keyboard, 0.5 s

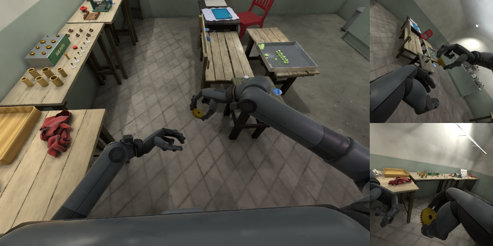R 56 474 372, -42 89 -16, -65 -17 74, 41, tips 18 17 124, 26 74 125, 6 75 125, -14 43 56. L -19 516 256, 96 17 -24, -19 -26 -95, 24, tips 16 -26 123, 25 -67 124, 6 -67 125, -13 -40 67. Base. Head -3 56. Camera 1555, 0 83 56, 100 0 0

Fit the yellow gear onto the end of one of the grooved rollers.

R> a34 r37 s18 k8 e6 j17 x15 thumb -1 0 -1 L> a25 r23 w14 k19 q4 l6 z11 thumb 0 5 0 index 1 -6 0 middle 0 -7 0
